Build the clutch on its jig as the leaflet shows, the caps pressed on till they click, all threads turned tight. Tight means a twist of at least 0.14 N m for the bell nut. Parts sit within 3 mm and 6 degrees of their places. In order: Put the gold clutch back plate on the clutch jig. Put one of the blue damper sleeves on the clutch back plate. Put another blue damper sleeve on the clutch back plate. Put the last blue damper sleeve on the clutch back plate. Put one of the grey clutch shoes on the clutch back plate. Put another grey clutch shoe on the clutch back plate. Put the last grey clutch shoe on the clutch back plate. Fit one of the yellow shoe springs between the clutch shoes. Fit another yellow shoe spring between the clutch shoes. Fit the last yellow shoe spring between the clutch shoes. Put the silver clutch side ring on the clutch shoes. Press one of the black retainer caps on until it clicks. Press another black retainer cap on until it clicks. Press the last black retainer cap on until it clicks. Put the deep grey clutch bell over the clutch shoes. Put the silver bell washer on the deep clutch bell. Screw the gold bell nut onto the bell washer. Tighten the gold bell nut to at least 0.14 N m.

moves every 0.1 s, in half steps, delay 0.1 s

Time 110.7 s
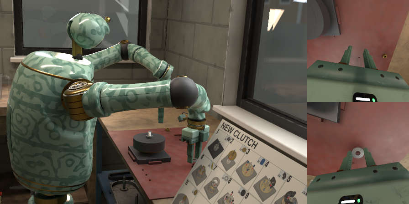C514 R548633577501600500568499574035e527556512 L518618642500600498493502600035e473548697

R423444538 L525530594500484500500
R419446542 L524532592500484500500
R416448543 L524534592501484498500
R417448541 L524534589501484498500
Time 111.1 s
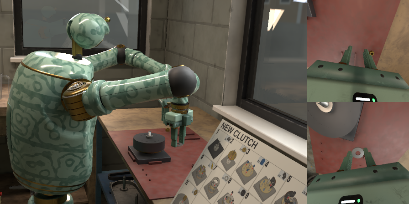C514 R531621586502600500567499574035e526549515 L524625663500600498481502598035e467555705

R416452543 L520530580501486498500
R415460544 L516526563503488499500
R420482540 L509514536
R434506532 L503504511500498500500
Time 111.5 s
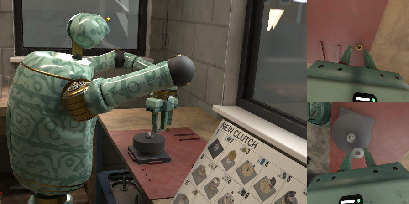C514 R513612595502600500567499574035e525543524 L528631679500600499471501596035e463561709

R461510518
hold
hold
hold
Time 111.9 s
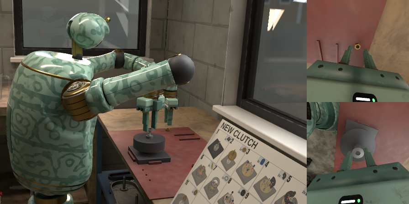C514 R507614599501600500567500574035e526543531 L528632679500600499471501596035e463561709

hold
R497502501
R497506501
R498508499
R500508500
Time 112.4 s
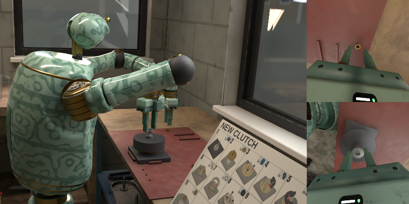C514 R506614599501600500567499574035e526543531 L528632679500600499471501596035e463561709

R500510500
R498510499499500502500
R498510499
R498508499
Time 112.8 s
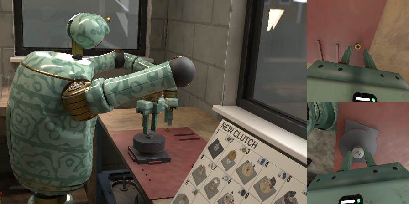C514 R507617599500600500567500574035e527545532 L528632679500600499471501596035e463561709

R498508499
R498510499
R500510500
R500508500
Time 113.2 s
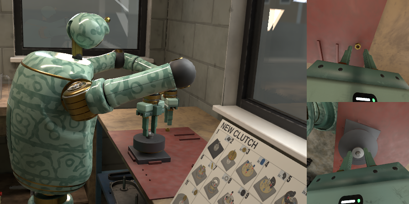C514 R506619599500600499567500574035e527546532 L528631679500600499471501596035e463561709

hold
hold
hold
hold
R500500500500500500500
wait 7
R500500500500500500510 L500514500
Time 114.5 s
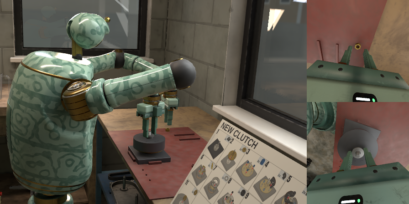C514 R507620599500600500567500574035e527546532 L528631679500600499471501596035e463561709

R500500500500500500509 L500530500501498498500
L500536500
R498496499 L498530499
R497482498 L498520499500500500500
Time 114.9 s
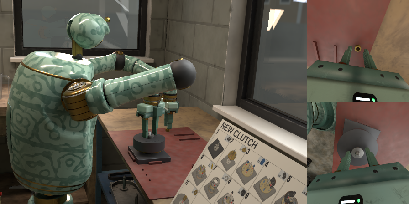C514 R507620599500600499567500574044e527546532 L528637679501600499470501595035e464564709

R502468497500502500500 L498510499
R525464485500514500500 L500504500
R549468469500526500500 L500500500500500500474
R570480458500534500500
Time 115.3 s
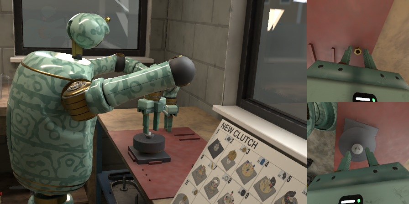C514 R509614597500600500571500571044e526544529 L528640679501600499470501595035e464566709

R581494451500540500500
R584504450500542500500
R584508450500542500500
R584514450498542499500
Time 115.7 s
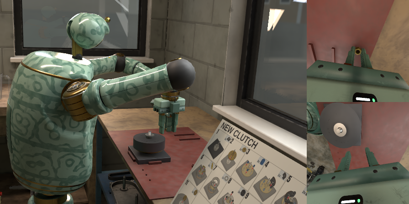C514 R526612587500600500588500548044e525545516 L528640679500600499470501595018e464566709

R581520451499542497500 L500496500
R571520456499536497500 L500478500
R558518465498530499500 L499458495500498500500
R533510480500518500500 L490444470500492500500
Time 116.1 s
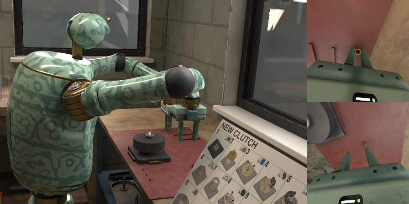C514 R543616577500600500598500520044e524549508 L528638679500600499470501595018e464565709

L482442445500488500500
L476448423500482500500
L473458409499478502500
L473464402499476502500
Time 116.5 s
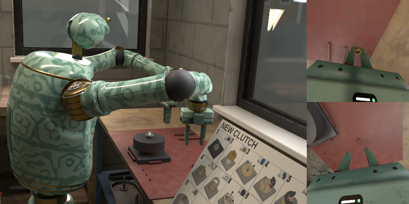C514 R547617574499600500599501512044e524550507 L525626669501600499462501592018e465556707

L474466400500476500500
L471468401500476500500
L471470401497476501500
L472474399497476501500
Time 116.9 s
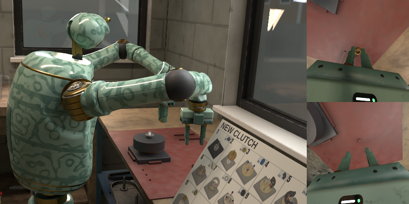C514 R547617575500600500599500512044e524550507 L519619647501600500445501584018e470547698

L471478396499474502500
L471482396500474500500
L471484396498476499500
L471484396498476499500
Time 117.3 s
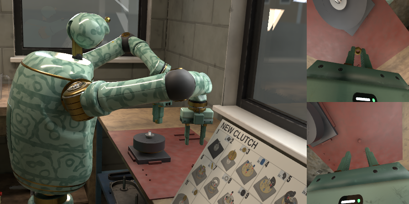C514 R547617575500600500599500512044e524550507 L513614625500600500430500572018e477538684

L472486399498476499500
L475494410497478501500
L479504427497482501500
L488504458500490500500
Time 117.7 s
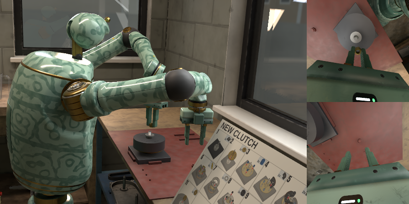C514 R547617574500600500599500512044e524550507 L507612603500600499419500558018e481531666

hold
hold
hold
L500500500
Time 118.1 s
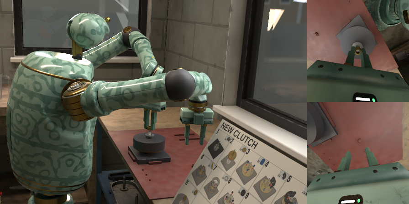C514 R547617575500600500599500512044e524550507 L506613598500600499416500554018e481530661

hold
hold
L500504500498500499500
L500506500
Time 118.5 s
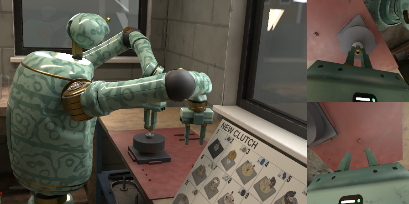C514 R547617575500600500599500512044e524550507 L506613598500600499416500554018e481531661

L500506500
L498506499
L498506499
L497506501
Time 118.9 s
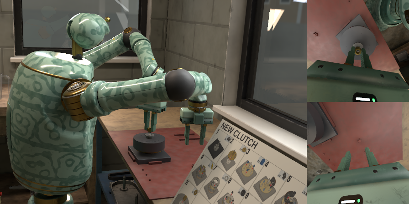C514 R547617575500600500599500512044e524550507 L506614598500600499416501554018e482531661

L497508501
L499508502
L499506502
L497504501
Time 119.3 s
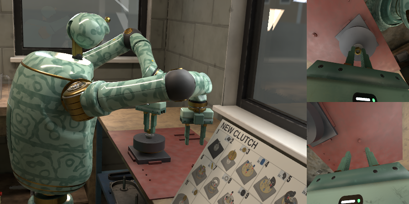C514 R547617574500600500599500512044e524550507 L506616598500600498416501554018e482532661

L497502501
hold
hold
L497502501500524500500
L497502501502566501500
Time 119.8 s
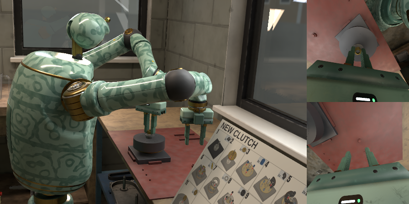C514 R547617574500600500599500512044e524550507 L506616598500600499417501556018e483532661

L497500501502596501500
L497500501500606500500
L497500501500606500500
L498500499500606500500
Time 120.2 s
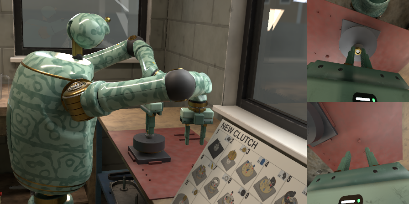C514 R547617574500600500599500512044e524550507 L506616598500600499473501596018e486540665

L498500499500606500500
L498500499500606500500
R498500499 L498500499500606500500
L497500498500606500500
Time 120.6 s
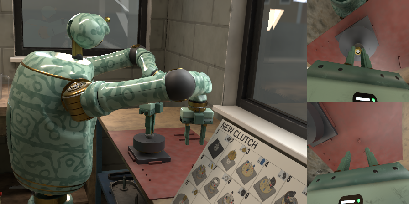C514 R547617575500600500599500512044e524550507 L506616598500600499550501586018e489550668

L497498498500606500500
L497500498501606498500
L497500498501606498500
L497500498500606500500
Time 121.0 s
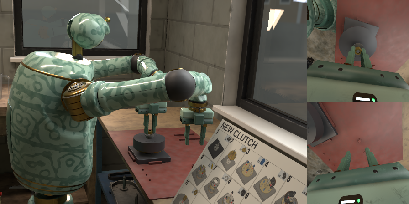C514 R547618574500600500599500512044e524550507 L506617598500600499597500524018e490560669

L497500498500606500500
L497500498500606500500
L498498496500606500500
L498500496500606500500
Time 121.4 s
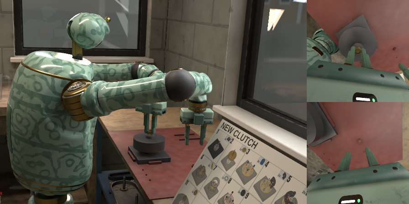C514 R547618574500600500599500512044e524550507 L506617598500600499585500447018e491569669

L498500496500604500500
L498498496500604500500
L498498496500606500500
L496500495500606500500
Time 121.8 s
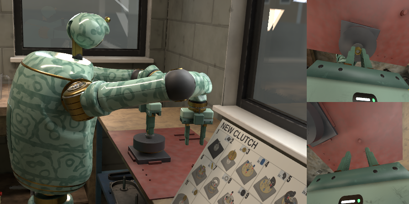C514 R547618575500600500599500512044e524550507 L506617598499600499522499402018e492577668

L496500495498606499500
L496500495498606499500
L496500495500606500500
L496498495500606500500
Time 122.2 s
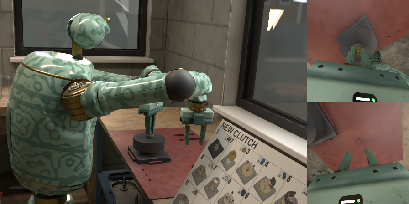C514 R547618575500600500599500512044e524550507 L506617598500600499445499417018e491585665

L496498495498606499500
L496498495498606499500
L496500495500582500500
L496500495498538499500
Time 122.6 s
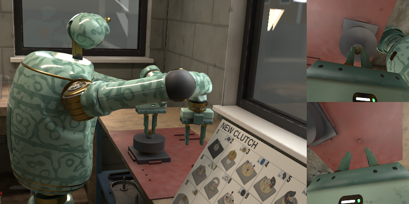C514 R547618575500600500599500512044e524550507 L506617598500600499402500480018e491591663

L498498496498510499500
hold
hold
L496500495500518500500
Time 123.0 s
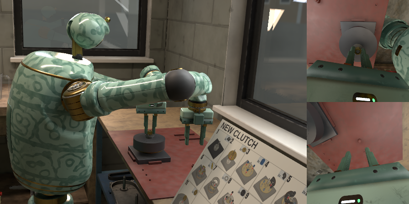C514 R547618575500600500599500512044e524550507 L506617598500600499401500490018e490592662

L496500495500552500500
L496500495500574500500
L496500495500582500500
L498500496500582500500
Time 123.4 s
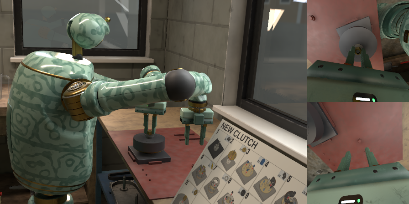C514 R547618575500600500599500512044e524550507 L506617598500600499405500530018e490594661

L498500496500582500500
L498500496500564500500
L498500496500530500500
hold
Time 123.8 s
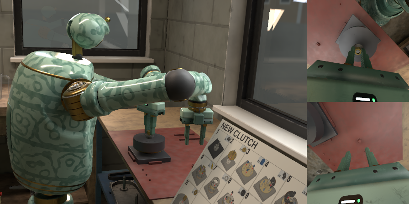C514 R547617575500600500599500512044e524550507 L506617598500600499432501573018e490595661

hold
L498498499500500500500
hold
hold
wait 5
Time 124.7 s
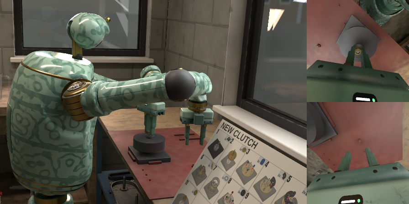C514 R547617575500600500599500512044e524550507 L506617598500600499433501574018e490595661

L498498499500500500510
hold
hold
L499500502500470500500e502486508
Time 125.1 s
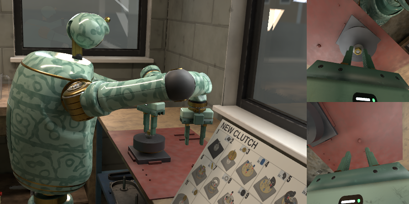C514 R547617574500600500599500512044e524550507 L506617598500600499433500574028e490595661

L498498499500422500500e509450524
L498498496498392499500
L499498497498386499500
L500498500497386501500
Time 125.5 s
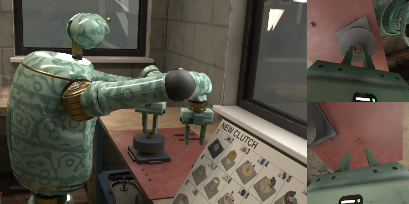C514 R547618574500600500599500512044e524550507 L506617598500600499403500523028e491587665

L499498502497386501500
L497500501499386502500
L497498501500386500500e499454509
L500498500500384500500
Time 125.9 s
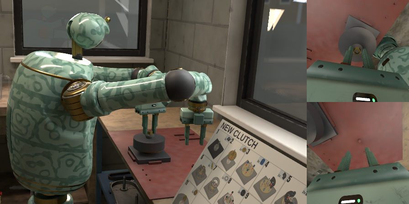C514 R547617575500600500599500512044e524550507 L506617598500600499419499441028e492576668

L500498500500384500500
L499498502498386499500
L499498502498386499500e496462502
L499498502499386502500
